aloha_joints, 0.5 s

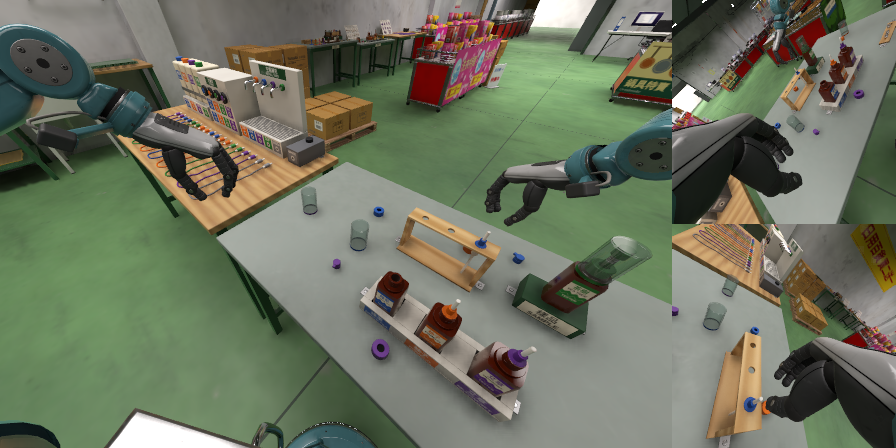R joints 113 57 -101 100 86 -55 21, 567 -247 1031, 0 1 -100, 90 44 0, 25, tips 15 27 124, 24 67 125, 6 67 125. L joints 109 78 -81 111 112 -73 -21, 440 309 1093, -1 0 -100, -57 82 0, 26, tips 15 -26 125, 23 -67 125, 6 -67 125. Torso joints 282. Base. Head 12 45. Camera 158 17 1340, 70 15 -70, 21 -98 0
[1.906, 1.365, -1.419, 1.936, 1.963, -1.267, -0.364, 0.27, 0.015, -0.026, 0.125, 0.023, -0.067, 0.125, 0.006, -0.067, 0.125, 1.968, 0.988, -1.756, 1.750, 1.502, -0.954, 0.359, 0.26, 0.015, 0.027, 0.124, 0.024, 0.067, 0.125, 0.006, 0.067, 0.125, 0.282, 0.000, 0.000, 0.000, 0.210, 0.778]

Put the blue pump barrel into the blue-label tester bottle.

[1.906, 1.365, -1.420, 1.936, 1.962, -1.267, -0.363, 0.27, 0.015, -0.026, 0.125, 0.023, -0.067, 0.125, 0.006, -0.067, 0.125, 1.918, 0.992, -1.754, 1.727, 1.526, -0.909, 0.255, 0.26, 0.015, 0.027, 0.124, 0.024, 0.066, 0.125, 0.007, 0.068, 0.126, 0.282, 0.000, 0.000, 0.000, 0.210, 0.778]
